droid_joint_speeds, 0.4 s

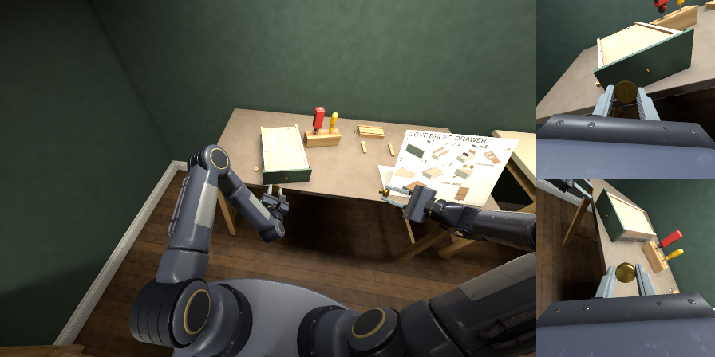R joints 42 34 1 98 63 61 -9, 509 -331 1008, 59 71 -40, 69 -17 71, 30. L joints 3 80 19 112 13 -93 119, 551 68 880, 96 9 -25, -2 -92 -40, 36. Torso joints 574. Base. Camera 48 11 1582, 62 11 -78, 17 -99 0

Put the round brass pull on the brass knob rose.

[0.15, 0.56, 0.44, 0.34, 1.43, -0.23, -0.71, 1.00, -0.24, 0.71, 0.11, -1.16, -0.09, -0.26, 0.20, 1.00, 0.000, 0.000, 0.000, 0.000]
